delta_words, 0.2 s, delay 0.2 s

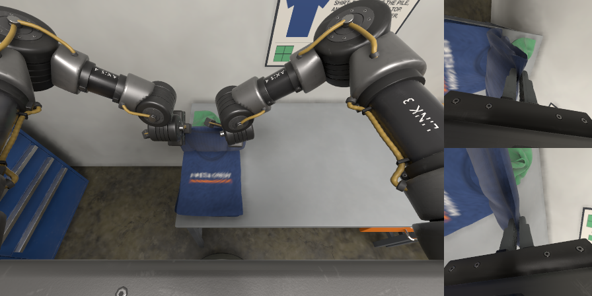R 45 529 463, 2 75 66, 2 -66 75, 7. L -145 528 467, 2 75 66, 2 -66 75, 7. Base. Head 0 54. Camera 1620, 0 81 58, 100 0 0

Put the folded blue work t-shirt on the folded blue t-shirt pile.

R left 2 down 41 near 36 tipaway 1 close 3 L left 1 down 42 near 36 tipaway 1 close 1 E500500
